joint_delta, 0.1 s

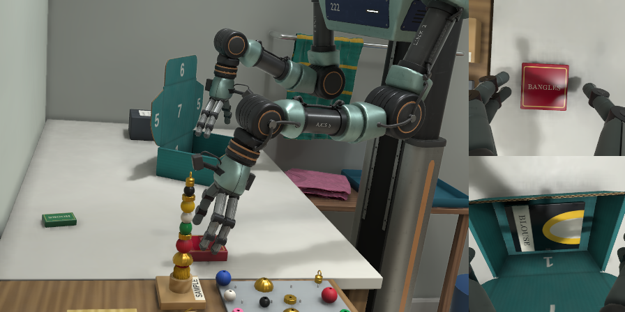R joints -15 -3 127 -5 -108 -47, 335 -239 914, 6 -4 -100, 72 70 2, 126, tips 0 -99 128, 12 99 131, -12 98 131. L joints 14 0 80 5 -74 76, 574 215 844, 33 -8 -94, -24 -97 0, 101, tips 0 59 145, 12 -59 146, -12 -58 146. Torso joints 828. Base. Camera 1041 1107 1270, -48 -84 -27, -88 47 11

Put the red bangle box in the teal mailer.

Rt500500501i500501500m500501499 L499502465502538499500t500500500i500500500m500500500 B500500500
